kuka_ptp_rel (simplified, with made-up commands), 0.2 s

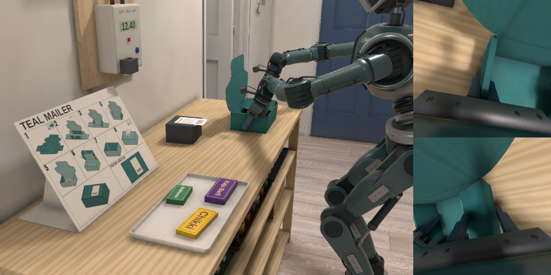R joints 74 36 -83 98 66 -67 65, 536 -95 69, 34 25 -91, 0 -97 -26, 60. L joints 70 32 -87 98 45 -75 71, 542 116 23, 47 1 -88, 0 -100 -1, 10. Torso joints 337. Base. Camera 151 1693 556, 32 -89 -34, -94 -34 0

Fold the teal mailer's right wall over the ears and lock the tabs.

R: PTP_REL {A1 2.11, A2 -4.46, A3 -3.95, A4 -2.04, A5 -3.09, A6 -5.32, A7 2.14}
L: PTP_REL {A1 0.10, A2 0.02, A3 0.05, A4 0.10, A5 0.10, A6 -0.13, A7 -0.01}
L: GRIP(8.8)
SET_torso({t1 -1.1})
